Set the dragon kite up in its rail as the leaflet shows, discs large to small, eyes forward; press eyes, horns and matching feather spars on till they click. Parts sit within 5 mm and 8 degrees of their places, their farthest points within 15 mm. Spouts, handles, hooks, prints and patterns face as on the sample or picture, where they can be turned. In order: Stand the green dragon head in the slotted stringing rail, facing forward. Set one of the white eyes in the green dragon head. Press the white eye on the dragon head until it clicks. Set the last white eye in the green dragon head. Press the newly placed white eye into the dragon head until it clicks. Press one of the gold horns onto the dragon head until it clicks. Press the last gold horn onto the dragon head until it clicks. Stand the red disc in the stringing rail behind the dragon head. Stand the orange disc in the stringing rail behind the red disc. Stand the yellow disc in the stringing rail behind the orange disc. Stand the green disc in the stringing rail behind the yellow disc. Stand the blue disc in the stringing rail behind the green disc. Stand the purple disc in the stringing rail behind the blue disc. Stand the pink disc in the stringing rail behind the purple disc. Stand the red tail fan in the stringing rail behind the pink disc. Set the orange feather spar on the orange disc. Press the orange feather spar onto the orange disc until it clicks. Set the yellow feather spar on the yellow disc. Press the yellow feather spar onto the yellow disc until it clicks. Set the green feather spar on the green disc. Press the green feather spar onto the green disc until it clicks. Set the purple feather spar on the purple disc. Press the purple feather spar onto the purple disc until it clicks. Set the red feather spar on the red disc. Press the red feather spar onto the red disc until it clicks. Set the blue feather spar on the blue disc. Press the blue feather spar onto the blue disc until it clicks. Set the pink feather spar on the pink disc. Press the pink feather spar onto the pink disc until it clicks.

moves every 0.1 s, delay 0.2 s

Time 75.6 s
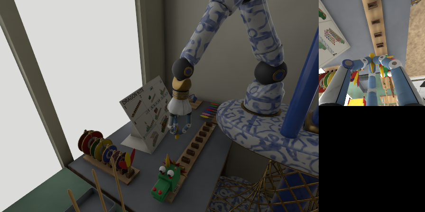C528 R516605387494600496526497404005t500491645i509505645m491506646e570482414

R494509453499484502500
R496512464499488501500
R498513477499492501500
R499512488
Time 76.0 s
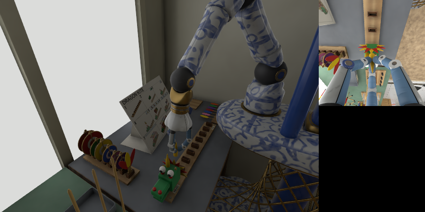C528 R513608366493600493549498413005t500491645i509505645m491506646e564487406

R499510494
R500506499
R500502500
hold
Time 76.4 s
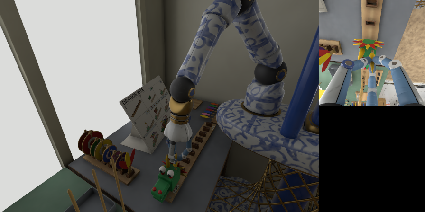C528 R512613361493599492554497416005t500491645i509505645m491506646e560491402

R500500500500499500500
hold
R500500501500500500500
Rt500531477i461479459m538476459
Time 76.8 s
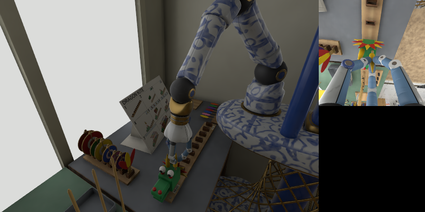C528 R512613361493599492554497416005t500491645i509505645m491506646e560491402

R500499500
hold
R500499500
hold
hold
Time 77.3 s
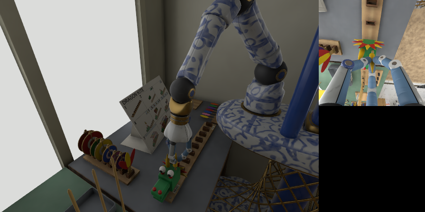C528 R512613361493599492554497416005t500491645i509506645m490506646e560491402

R500500500500500498500
R500502500501500497500
R499503500502500497500
R499503500502501497500
R499506500
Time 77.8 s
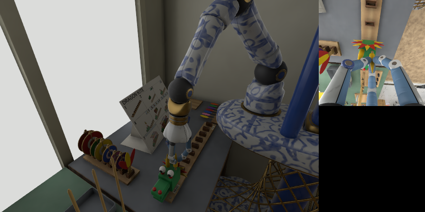C528 R512614361496600493554497416005t500491645i509506645m490506646e559492402

R500509500500500499500
R500509500
R500508500
hold
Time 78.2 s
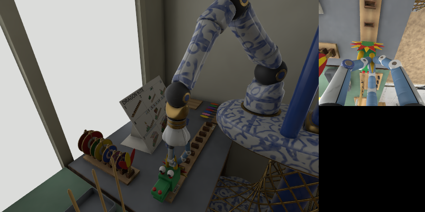C528 R512616361498600494553496415005t500491645i509506645m490506646e556495401

hold
hold
R500505500
R500509500
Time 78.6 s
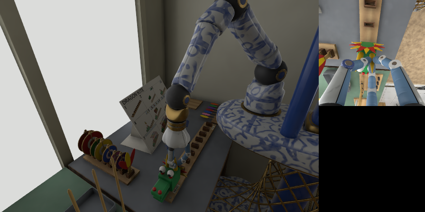C528 R512618361498600494553496415005t500491645i509506645m490506646e555496401

R500512500
R500516500t500531476i462478461m538478460
R500519500
R499522499
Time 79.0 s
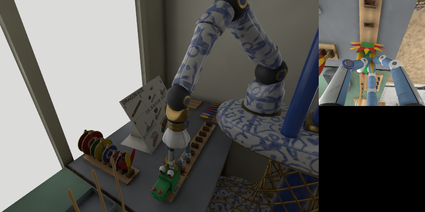C528 R512619361498600494553496416005t500491645i509506645m490506645e555496401

R498501499
R497502499
R498504499500500500500
hold
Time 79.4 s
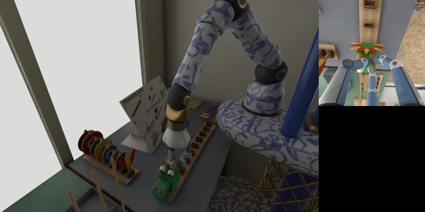C528 R512618361498600494553496415005t500491644i509506645m491507645e555496401

hold
R499503499
R500502500
R500501500
R500500500
